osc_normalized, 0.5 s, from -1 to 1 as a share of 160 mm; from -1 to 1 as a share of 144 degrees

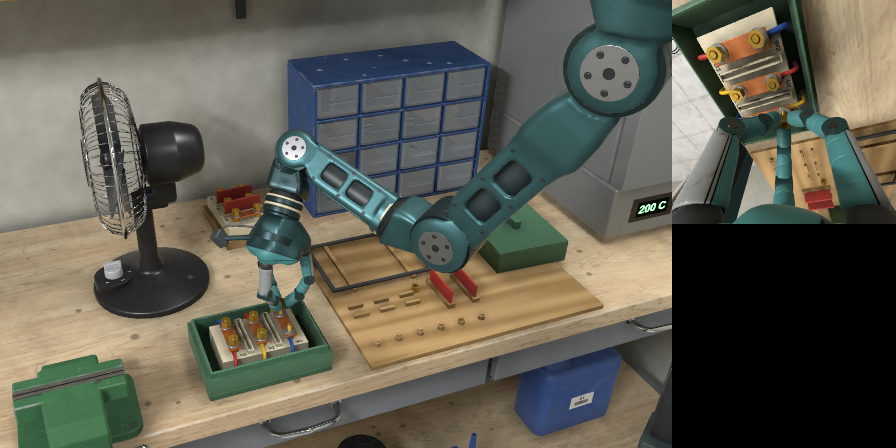R 504 89 89, 0 0 -100, 17 -99 0, 10, tips 0 -13 152, 12 7 152, -12 7 152. Base. Camera -112 836 833, 48 -70 -53, -82 -57 2

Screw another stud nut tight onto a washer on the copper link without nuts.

[0.000, -0.001, -0.054, 0.000, 0.000, 0.000, 1.00, 0.000, 0.000, 0.000, 0.000, 0.000, 0.000, 0.000, 0.000, 0.000, 0.000, 0.000, 0.000]
